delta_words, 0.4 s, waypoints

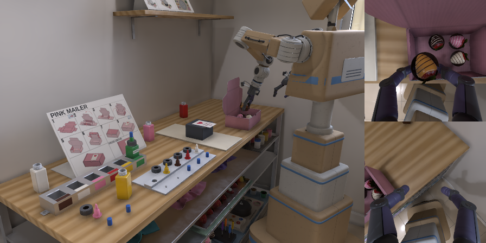R 647 423 1836, -24 87 44, 96 14 24, 67, tips 0 -42 146, 0 41 147. L 378 453 1645, -28 94 19, 54 0 84, 43, tips 0 30 146, 0 -30 147. Base. Camera 578, 0 31 95, 100 1 0

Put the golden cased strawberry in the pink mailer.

R right 0 open 1t500499500i500500500 L right 28 down 9 away 23 tipaway 1 cw 14 tipleft 1 close 15t500496499i500506498 B500500500
